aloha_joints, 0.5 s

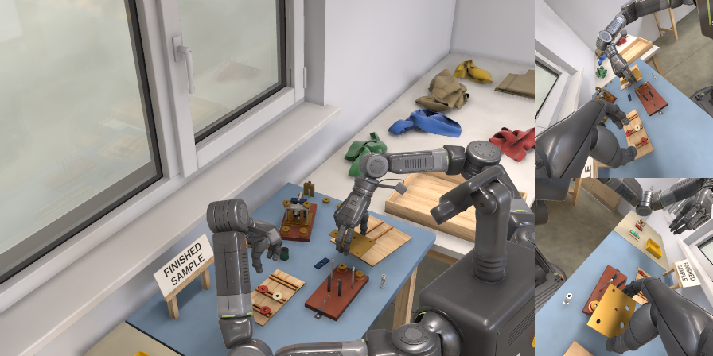R joints 109 40 -94 96 126 -65 -46, 459 -75 116, -1 0 -100, -12 99 0, 81, tips 15 -1 125, 23 95 126, 6 95 126, -10 43 56, -22 42 51. L joints 86 49 -32 93 106 -108 -25, 452 255 248, 0 0 -100, -25 97 0, 39, tips 15 -20 125, 24 -74 125, 7 -74 126, -10 -40 66, -22 -39 59. Torso joints 216. Base. Camera -361 931 1167, 64 -54 -54, -67 -75 -4
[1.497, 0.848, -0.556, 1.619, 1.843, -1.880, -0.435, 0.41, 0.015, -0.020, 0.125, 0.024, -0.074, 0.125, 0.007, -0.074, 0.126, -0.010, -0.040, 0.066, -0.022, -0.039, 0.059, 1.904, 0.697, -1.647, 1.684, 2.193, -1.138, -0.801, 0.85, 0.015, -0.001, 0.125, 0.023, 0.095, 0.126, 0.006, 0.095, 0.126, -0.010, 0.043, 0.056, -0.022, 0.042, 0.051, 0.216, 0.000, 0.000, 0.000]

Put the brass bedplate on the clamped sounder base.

[1.491, 0.849, -0.556, 1.621, 1.842, -1.877, -0.437, 0.41, 0.015, -0.020, 0.125, 0.024, -0.074, 0.125, 0.007, -0.074, 0.126, -0.010, -0.040, 0.065, -0.022, -0.039, 0.060, 1.858, 0.540, -1.586, 1.512, 2.299, -1.368, -1.139, 0.69, 0.015, 0.013, 0.126, 0.023, 0.088, 0.127, 0.006, 0.088, 0.125, -0.011, 0.042, 0.056, -0.021, 0.042, 0.051, 0.217, 0.000, 0.000, 0.000]
